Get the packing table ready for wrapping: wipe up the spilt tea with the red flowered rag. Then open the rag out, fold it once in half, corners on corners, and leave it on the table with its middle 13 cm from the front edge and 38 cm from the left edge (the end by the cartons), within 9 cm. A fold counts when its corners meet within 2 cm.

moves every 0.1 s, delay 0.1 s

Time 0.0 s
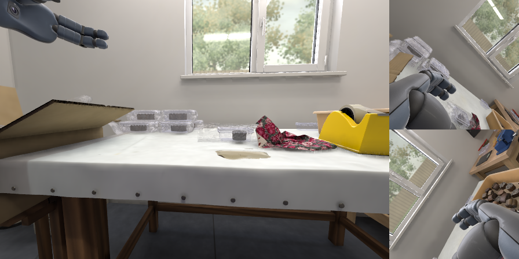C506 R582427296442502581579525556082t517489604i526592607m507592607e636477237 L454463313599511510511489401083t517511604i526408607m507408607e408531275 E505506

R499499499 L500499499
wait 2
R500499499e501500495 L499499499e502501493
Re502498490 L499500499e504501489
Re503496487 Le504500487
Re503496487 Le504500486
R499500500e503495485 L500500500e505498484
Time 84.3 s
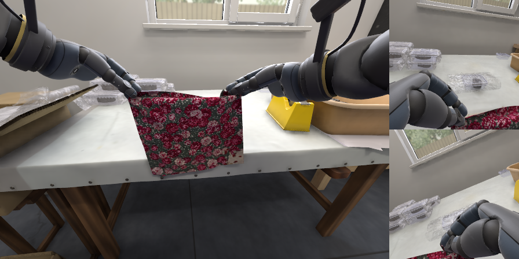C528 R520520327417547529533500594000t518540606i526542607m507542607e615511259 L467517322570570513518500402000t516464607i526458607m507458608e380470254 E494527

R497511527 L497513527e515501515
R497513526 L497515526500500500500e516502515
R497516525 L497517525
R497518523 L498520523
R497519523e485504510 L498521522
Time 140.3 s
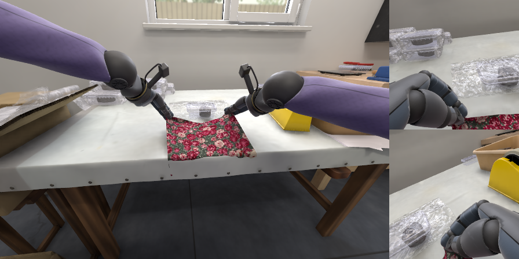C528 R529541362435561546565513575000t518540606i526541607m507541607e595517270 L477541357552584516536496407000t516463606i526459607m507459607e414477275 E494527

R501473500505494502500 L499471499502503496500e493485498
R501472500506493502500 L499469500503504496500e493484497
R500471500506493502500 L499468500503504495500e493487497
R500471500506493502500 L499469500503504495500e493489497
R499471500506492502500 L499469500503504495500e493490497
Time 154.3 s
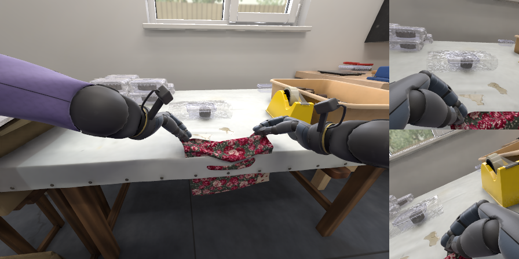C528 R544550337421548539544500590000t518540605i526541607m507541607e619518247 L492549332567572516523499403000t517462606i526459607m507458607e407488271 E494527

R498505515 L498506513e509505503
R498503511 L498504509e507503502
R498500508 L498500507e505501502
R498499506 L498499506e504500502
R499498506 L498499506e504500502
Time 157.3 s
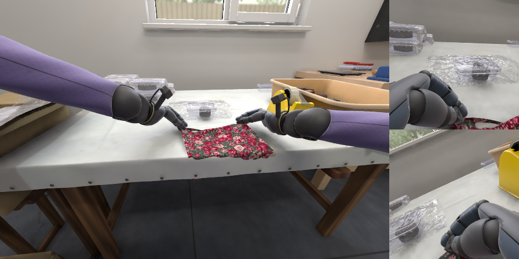C528 R540552363421547539544500590000t518540605i526541607m507541607e604516264 L488552355568572516524500403000t517462606i526459607m507459607e420487276 E494527

R498499506 L498499504
R499499506 L498498504
R498498505 L499498504
R498498505 L498499505
R498499505 L498499505
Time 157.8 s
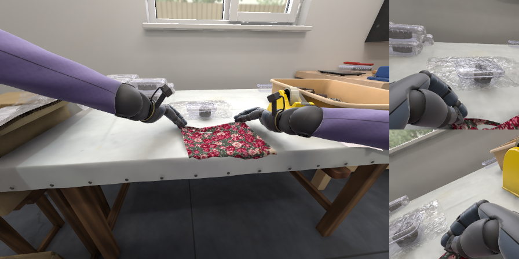C528 R540552366421547539544500590000t518540605i526541607m507541607e602516266 L487552358568572516524500403000t517462606i526459607m507459607e423486276 E494527

R499499505 L499498504
R499498504 L499498503
R499498503 L498498502
hold
hold
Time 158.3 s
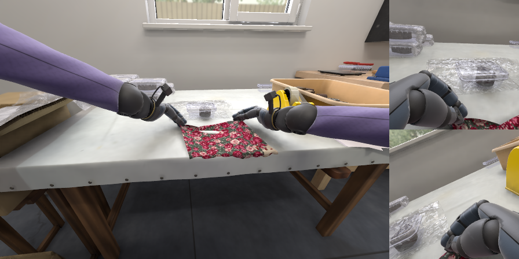C528 R539552369421547539544500590000t518540605i526541607m507541607e600515268 L487552361568572516524500403000t517462606i526459607m507459607e425486277 E494527

L500499498
hold
hold
hold
hold
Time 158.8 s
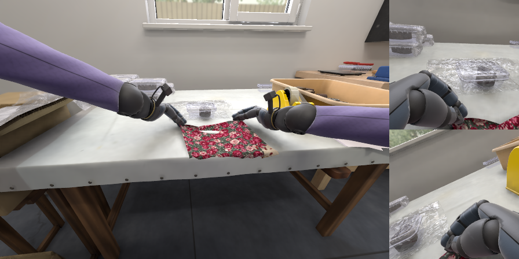C528 R539553369421547539544500590000t518540605i526541607m507541607e600515268 L487552361568572516524500403000t517462606i526459607m507459607e426486277 E494527

hold
hold
hold
hold
hold
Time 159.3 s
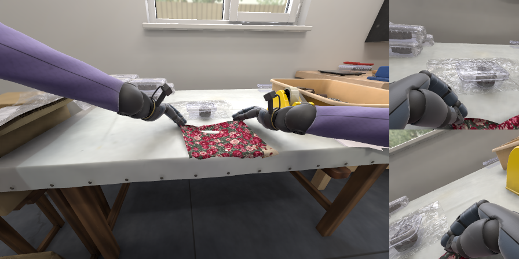C528 R539553369421547539544500590000t518540605i526541607m507541607e600515268 L487552361568572516524500403000t517462606i526459607m507459607e426486277 E494527

hold
hold
hold
hold
hold
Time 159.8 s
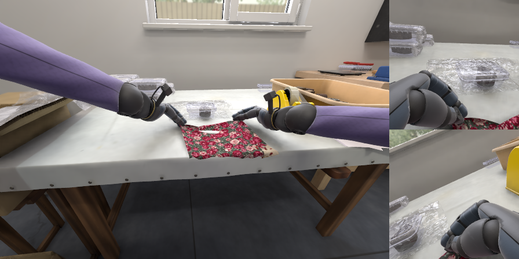C528 R539553369421547539544500590000t518540605i526541607m507541607e600515268 L487552361568572516524500403000t517462606i526459607m507459607e426486277 E494527

hold
hold
hold
hold
hold
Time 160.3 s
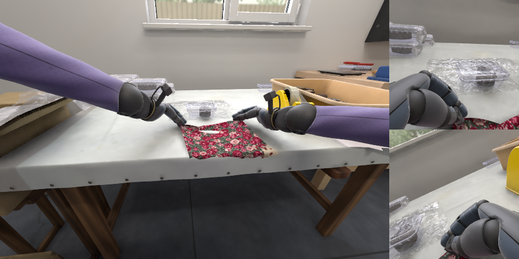C528 R539553369421547539544500590000t518540605i526541607m507541607e600515268 L487552361568572516524500403000t517462606i526459607m507459607e426486277 E494527

hold
hold
hold
hold
hold
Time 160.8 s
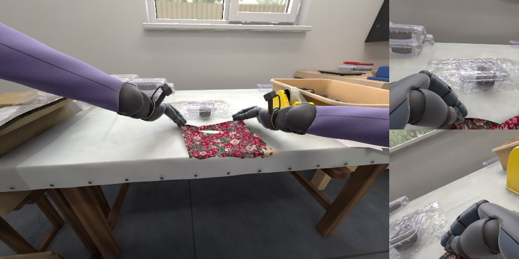C528 R539553369421547539544500590000t518540605i526541607m507541607e600515268 L487552361568572516524500403000t517462606i526459607m507459607e426486277 E494527

R499495499 L499495498
R499492499 L499491499
R500486498 L499485499
R500481497 L500481499e498488501
R500477497 L499476499e496485500
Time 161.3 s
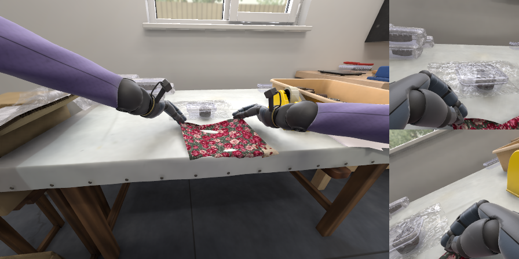C528 R539549369421547539545500590000t518540605i526541607m507541607e602512268 L487548361567572516524500403000t517462606i526459607m507459607e424482277 E494527

R500475497 L498473499e496482500
R499472497 L499470499e497480500
R499472497 L499470498e497482500
R499470497 L499468499e495483499
R499468497 L499466499e494484498
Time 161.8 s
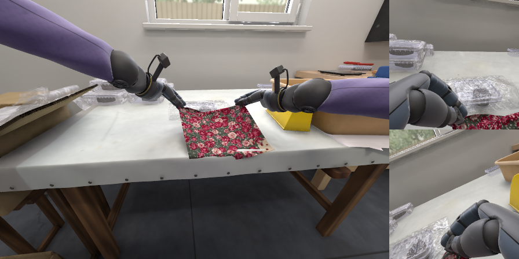C528 R539535368421547539545500589000t518540605i526541607m507541607e607504270 L486533362567572516524500403000t517462606i526459607m507459607e420472277 E494527

R499467497500499499500 L499465498e495482498
R499464497e506476505 L498462498
R498464496e505477505 L499463498
R498464496e503480504 L498463498
R495466497e501482505 L495465498
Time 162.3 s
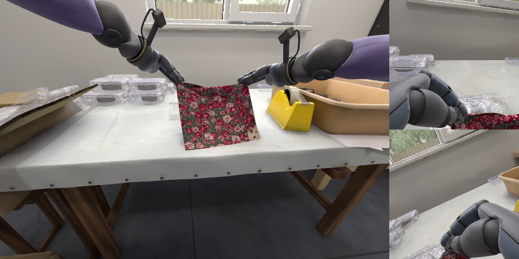C528 R539517367421547539544500590000t518540605i526541607m507541607e612492271 L486514362568572516523500403000t517462606i526459607m507459607e418459275 E494527

R492466497 L491465498
R488470497 L488470498
R487474498 L487474498
R489482498 L490482497
R493489499 L494489498
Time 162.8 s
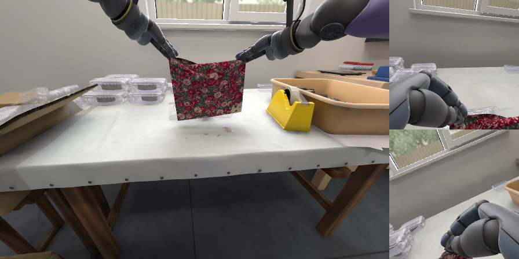C528 R534501366421547539544500590000t518540605i526541607m507541607e610486274 L481498362568572516523500403000t517462606i526459607m507459607e413452272 E494527

R497494499 L497494498
R499497499 L498497498
hold
hold
hold
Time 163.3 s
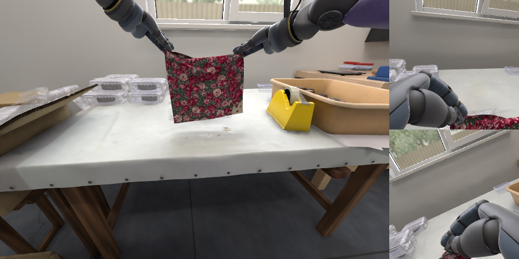C528 R533500366421547539544500590000t518540605i526541607m507541607e610485275 L480496362568572516523500403000t517462606i526459607m507459607e412452271 E494527

hold
hold
hold
hold
hold
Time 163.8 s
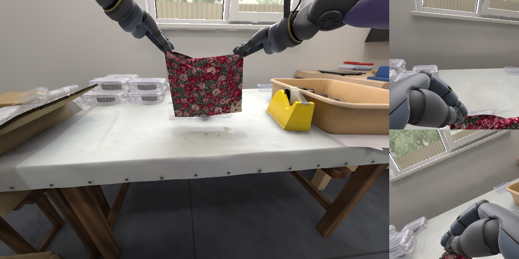C528 R533500366421547539544500590000t518540605i526541607m507541607e610486275 L480496362568572516523500403000t517462606i526459607m507459607e412452271 E494527

hold
hold
hold
hold
hold
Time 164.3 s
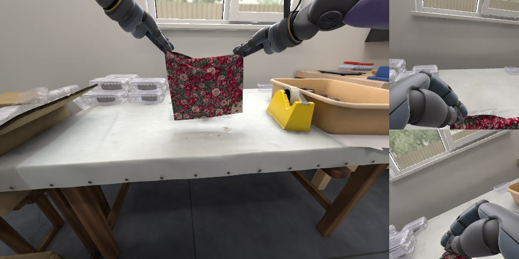C528 R533500366421547539544500590000t518540605i526541607m507541607e610486275 L480496362568572516523500403000t517462606i526459607m507459607e412452271 E494527

hold
hold
hold
hold
hold
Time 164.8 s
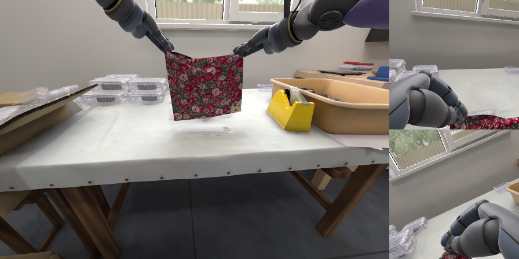C528 R533500366421547539544500590000t518540605i526541607m507541607e610486274 L480496362568572516523500403000t517462606i526459607m507459607e412452271 E494527

hold
hold
hold
hold
hold
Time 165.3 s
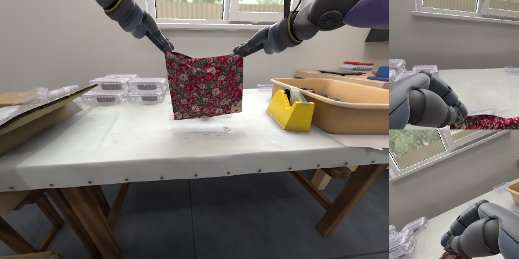C528 R533500366421547539544500590000t518540605i526541607m507541607e610486274 L480496362568572516523500403000t517462606i526459607m507459607e412452271 E494527

hold
R499498493 L500499493
R499499486 L500500486
R500500475 L499500475
R500500466e514502488 L498501465
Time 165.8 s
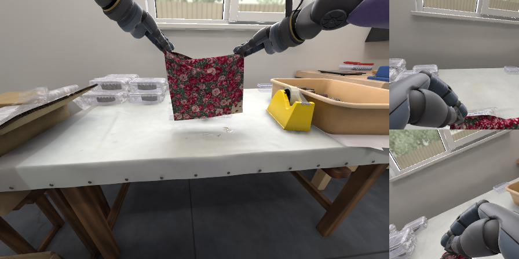C528 R533500362421547539544500590000t518540605i526541607m507541607e612487272 L480496358568572516523500403000t517462606i526459607m507459607e409449269 E494527

R499501457e516502485 L498501456
R498502452e517504483 L499502451
R499502450e516504483 L499503450
R499503451e515504483 L499504451
R499506454e512505484 L499507453
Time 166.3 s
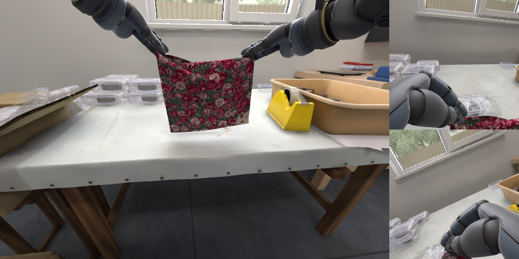C528 R532502339421547539544500590000t518540605i526541607m507541607e622488263 L479498334568572517524500403000t517462606i526459607m507459607e395448261 E494527

R499512457e510507486 L500512457
R500520464e508510487 L500521464
R501527472e505513488 L501528472
R500532482500500500500e502515491 L501533481
R500535491 L500538490
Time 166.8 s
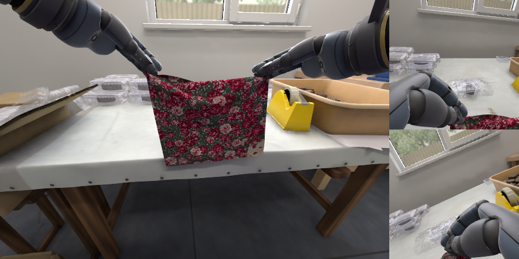C528 R532512320421547539544500590000t518540605i526541607m507541607e626494256 L479509315567572517524500403000t517462606i526459607m507459607e388458259 E494527

R499536501 L499540500e503529508
R498536508 L499538507e505527508
R498533513 L499536512e507526508
R498530516 L498534516e508525507
R498527519500501500500 L497530518e509522507
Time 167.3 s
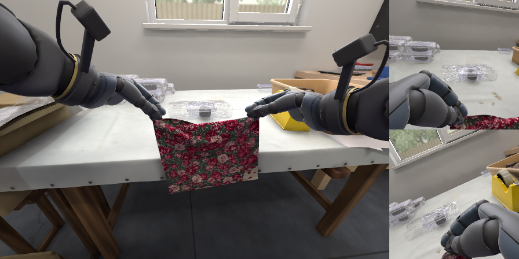C528 R532532323421547539544500590000t518540605i526541607m507541607e622503255 L479530318567572516524500403000t517462606i526459607m507459607e391473263 E494527

R498525520 L497527519e509520506
R497522521500503500500e484520504 L497524519e510518506
R497518521499504499500e483519505 L499520518500500500500e511515506
R497516520499505498500e483514509 L498518517e511513506
R497514520499506498500 L498515517e511511506
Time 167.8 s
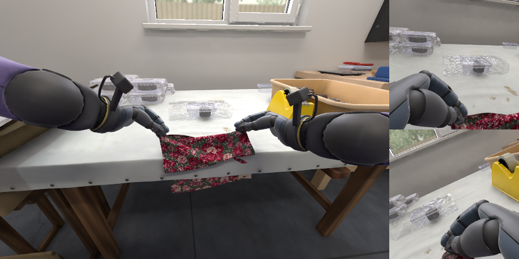C528 R530545335423549542548500588000t518540606i526541607m507541607e614512259 L478545329568572516523500403000t517462606i526459607m507459607e396482266 E494527

R497512519499506498500 L498513516
R497510518499505498500 L498512514
R498506515499504499500e485511504 L498508512
R499504512500504499500e487511502 L499504510
R500502508e490506503 L499501507
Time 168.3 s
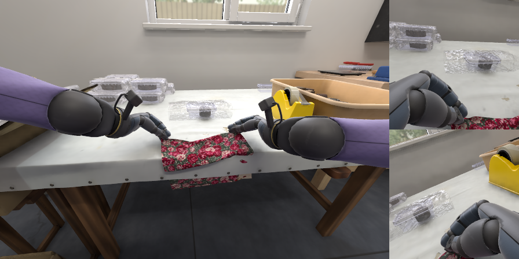C528 R529551345429551548556500583000t518540606i526541607m507541607e607517262 L477551337568572516523500403000t517462606i526459607m507459607e400486268 E494527

R499499507500501499500 L499500505
R499498506500501500500 L500499505
R499498505500501500500 L500499505
R499499505 L499498505
R499498506500501499500 L499498505
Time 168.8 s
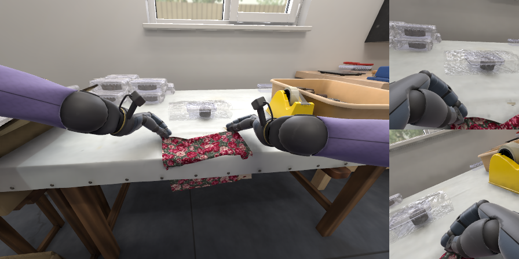C528 R529552349431552550558500581000t518540606i526541607m507541607e604517263 L477552341568572516523500403000t517462606i526459607m507459607e402486269 E494527

R499498506500502499500 L499499505
R499499506 L499499505
R499499506500501500500 L499499505
R500498506 L499498505
R500498506499501500500 L499498505
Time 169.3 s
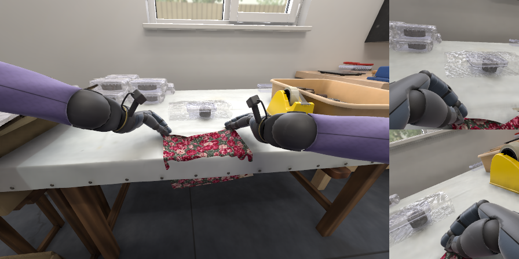C528 R529552352432553551560500580000t518540606i526541607m507541607e602518265 L476552344568572516524500403000t517462606i526459607m507459607e404486270 E494527

R499498506 L499498505
R499499506500501499500 L500499505
R499499506500502499500 L500499505
R499498505 L500499505
R499498505500501500500 L499498505
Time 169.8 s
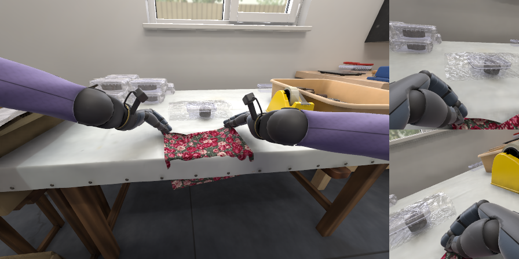C528 R528552356434554552562500579000t518540606i526541607m507541607e599517267 L476552347568572516523500403000t517462606i526459607m507459607e406486271 E494527

R499498506 L499498505
R499499506500501500500 L499499505
R500499506 L499499505
R499498506500501499500 L499499505
R499498506500501499500e493496507 L499498505
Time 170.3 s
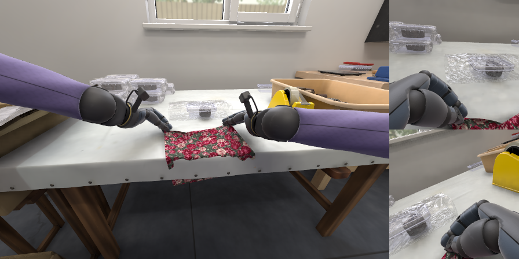C528 R528552360434554553563500578000t518540606i526541607m507541607e596517269 L476552351568572516524500403000t517462606i526459607m507459607e409485272 E494527

R499499505 L499498505
R500499505500501500500 L500498505
R499499505500502500500 L500498504
R499498506 L499498504
R499498506499501499500 L499499505
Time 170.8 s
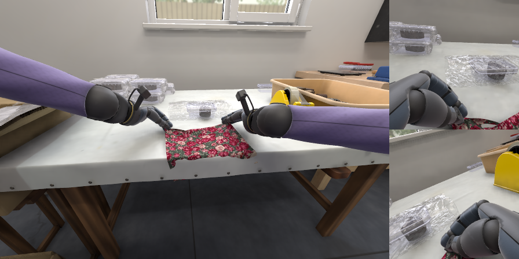C528 R528552363436554554565500576000t518540606i526541607m507541607e594517271 L476552354568572516524500403000t517462606i526459607m507459607e411485273 E494527

R499498506 L499499505
R499499506500501499500 L500499505
R499499505500501500500 L499498505
R499498505500501500500 L499498504
R499498506500501500500 L500499504
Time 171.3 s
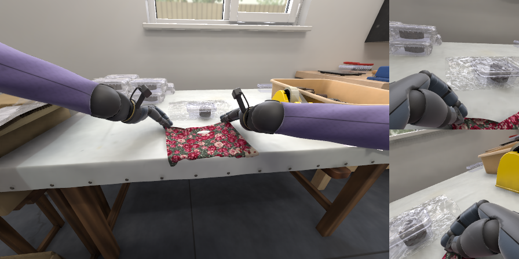C528 R527553367437555555566500575000t518540606i526541607m507541607e591516273 L475552358568572516524500403000t517462606i526459607m507459607e414484274 E494527

R500499506 L500499505
R500499505500501499500 L499499504
R500498504 L499498503
R499498502500501500500 L500498501
R500499501 L500499500
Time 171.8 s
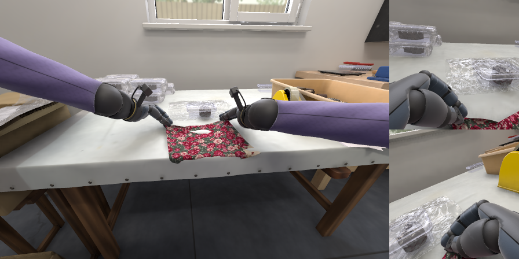C528 R527552370438556555567500574000t518540606i526541607m507541607e588516274 L475552360568572516524500403000t517462606i526459607m507459607e417484275 E494527

R500499500
L499499499
hold
hold
hold
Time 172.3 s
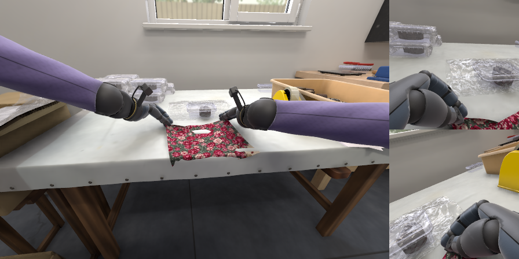C528 R527553370439556556567500574000t518540606i526541607m507541607e588516274 L475552361568572516524500403000t517462606i526459607m507459607e418484275 E494527

hold
hold
hold
hold
hold
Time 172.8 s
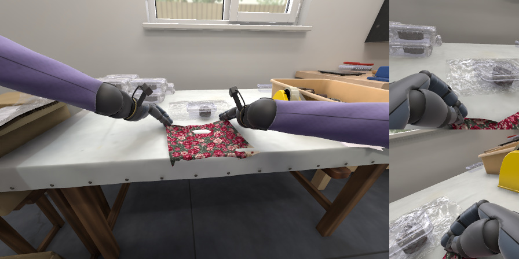C528 R527553370439556556567500574000t518540606i526541607m507541607e588516274 L475552361568572516524500403000t517462606i526459607m507459607e418484275 E494527

hold
hold
hold
hold
hold
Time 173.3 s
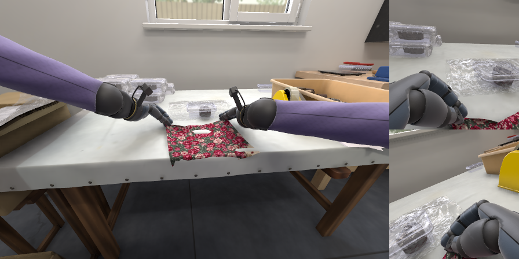C528 R527553370439556556567500574000t518540606i526541607m507541607e588516274 L475552361568572516524500403000t517462606i526459607m507459607e418484275 E494527

hold
hold
hold
hold
hold
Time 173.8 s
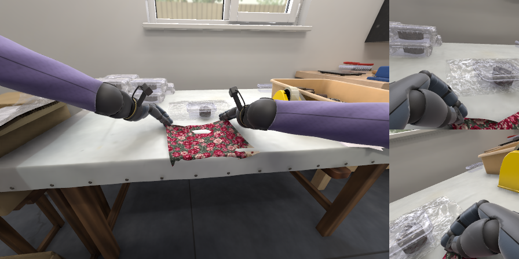C528 R527553370439556556567500574000t518540606i526541607m507541607e588516274 L475552361568572516524500403000t517462606i526459607m507459607e418484275 E494527

hold
hold
hold
hold
hold
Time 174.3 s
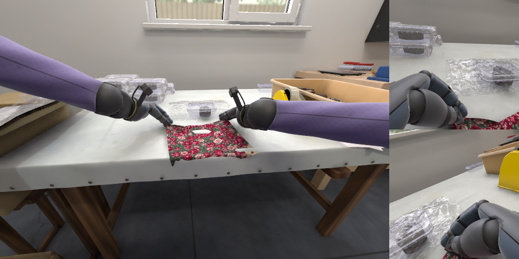C528 R527553370439556556567500574000t518540606i526541607m507541607e588516274 L475552361568572516524500403000t517462606i526459607m507459607e418484275 E494527

hold
hold
hold
hold
Le500507499
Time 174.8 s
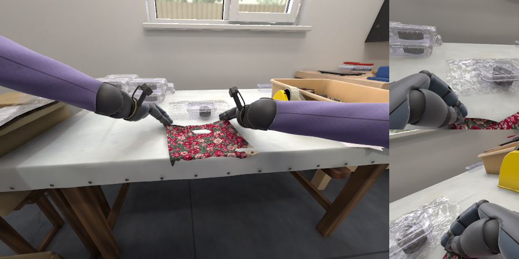C528 R527553370439556556567500574000t518540606i526541607m507541607e588516274 L475552361568572516524500403000t517462606i526459607m507459607e418484275 E494527

hold
Le499507499
hold
Le499508498
hold
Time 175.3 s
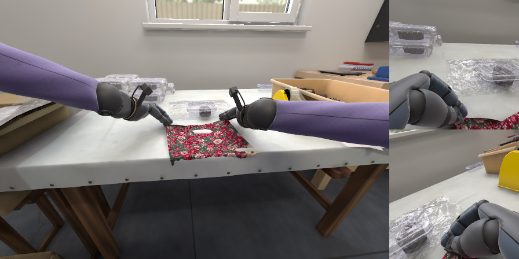C528 R527552370439556556567500574000t518540605i526541607m507541607e588516274 L475552361567572516523500403000t517462606i526459607m507459607e415488274 E494527

Le499510497
L500499498e498513497
Le498513496
Le499513496
Le499514496
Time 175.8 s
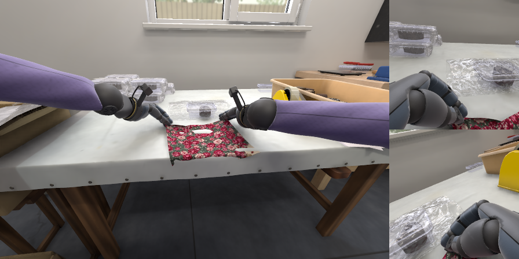C528 R527552370439556556567500574000t518540606i526541607m507541607e588516274 L475552361568572516523500403000t517462606i526459607m507459607e413494272 E494527

Le500515495
Le501515495
Le502516495
Le503517494
L500499498e504517494
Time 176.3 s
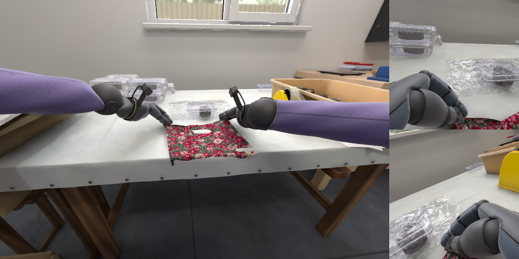C528 R527552370439556556567500574000t518540606i526541607m507541607e588516274 L475552361568572516523500403000t517462606i526459607m507459607e413503269 E494527

Le505516494
L501499498e507516494
Le508516494
L500499498500499500500e509516494
L500499498e509514495
